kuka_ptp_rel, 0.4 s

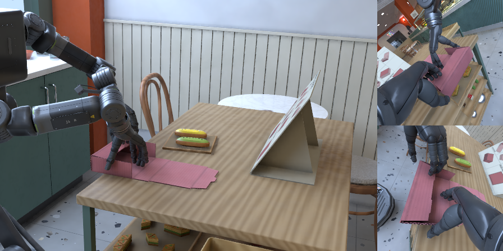R joints 56 11 -46 62 66 -81 -36, 535 -39 888, -17 -10 -98, 31 94 -15, 96, tips 15 -12 123, 21 106 124, 4 106 125, -12 107 122, -28 103 103. L joints 43 43 -60 116 34 -53 34, 458 83 913, 17 -16 -97, -81 54 -23, 60, tips 15 -9 124, 21 -84 125, 4 -85 125, -12 -85 122, -28 -87 109. Torso joints 344. Base. Camera 1140 -1173 1443, -31 89 -32, 94 34 4

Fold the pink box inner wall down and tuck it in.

R: SET_thumb({thumb_x 0.1, thumb_y -1.2, thumb_z -0.2})
L: PTP_REL {A1 -3.36, A2 -10.94, A3 1.47, A4 1.39, A5 -15.22, A6 -18.00, A7 17.76}
L: GRIP(59.1)
L: SET_middle({middle_x 0.0, middle_y 1.4, middle_z 0.0})
